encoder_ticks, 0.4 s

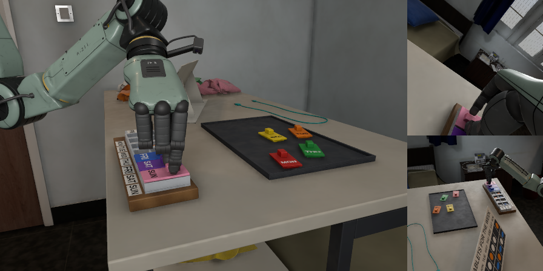R joints 26 12 112 -33 -103 48, 487 -307 60, -1 0 -100, 4 -100 0, 5, tips 19 38 149, 22 69 150, 8 54 76, -14 51 68. Torso joints 623. Base. Camera 448 -745 230, 20 94 -29, 98 -22 -3
2341,2189,3324,1671,875,2593,5,19,38,149,22,69,150,8,54,76,-14,51,68,623,0,0,2048

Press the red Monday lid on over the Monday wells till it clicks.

2343,2199,3351,1730,902,2517,14,19,33,149,21,78,150,8,54,82,-14,50,73,623,0,0,2048
